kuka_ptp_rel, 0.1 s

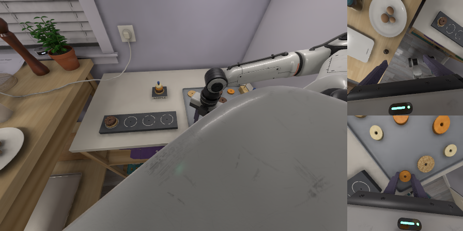R joints 100 91 -124 134 72 -73 123, 274 -361 19, 0 0 -100, -98 -22 0, 41. L joints 132 47 -110 99 119 -98 49, 428 241 317, 0 0 -100, 0 -100 0, 128. Torso joints 335. Base. Head -42 53. Camera 125 -50 516, 45 -40 -80, -67 -74 0

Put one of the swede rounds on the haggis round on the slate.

R: PTP_REL {A1 0.87, A2 0.85, A3 1.48, A4 0.80, A5 1.43, A6 -1.95, A7 -0.50}
R: GRIP(39.1)
L: PTP_REL {A1 0.03, A2 0.05, A3 0.00, A4 0.07, A5 0.00, A6 0.00, A7 0.02}
